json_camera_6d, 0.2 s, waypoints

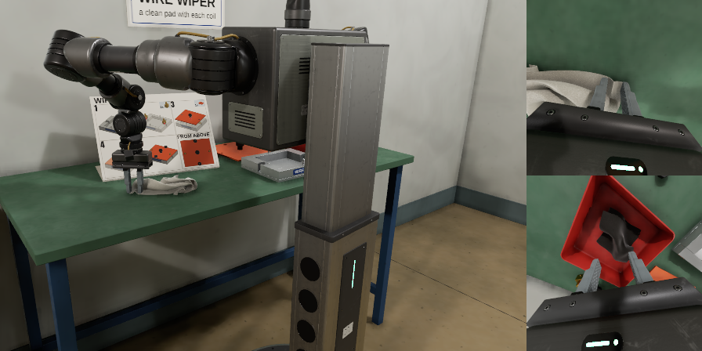R 207 -267 1903, -2 95 31, -10 31 -95, 50. L -403 42 1355, -2 95 31, -100 -3 3, 24. Base. Camera 481, 2 -95 -31
{"right": {"position": [0.207, -0.267, 1.903], "rotation": [0.995, 0.052, -0.088, -0.100, 0.308, -0.946], "gripper": 0.050}, "left": {"position": [-0.403, 0.042, 1.355], "rotation": [-0.038, 0.308, -0.951, -0.999, -0.033, 0.029], "gripper": 0.024}, "base": [0.000, 0.000, 0.000]}

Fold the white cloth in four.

{"right": {"position": [0.207, -0.268, 1.903], "rotation": [0.995, 0.053, -0.083, -0.095, 0.303, -0.948], "gripper": 0.050}, "left": {"position": [-0.404, 0.044, 1.355], "rotation": [-0.051, 0.305, -0.951, -0.998, -0.036, 0.042], "gripper": 0.008}, "base": [0.000, 0.000, 0.001]}
